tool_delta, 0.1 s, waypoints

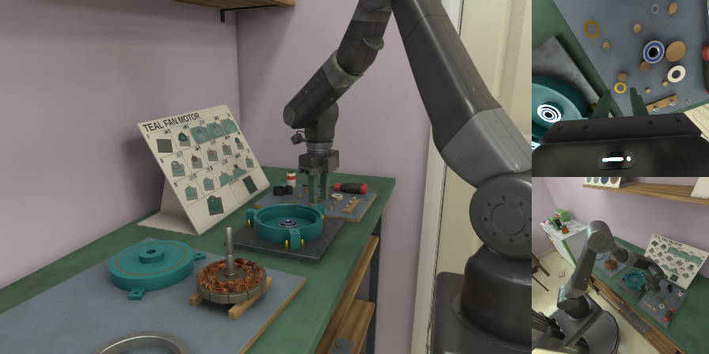R 131 355 1011, 0 100 0, 74 0 68, 34. Base. Camera 403, -1 28 96, 100 3 0

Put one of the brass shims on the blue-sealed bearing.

R500500506500500500500 B500500500
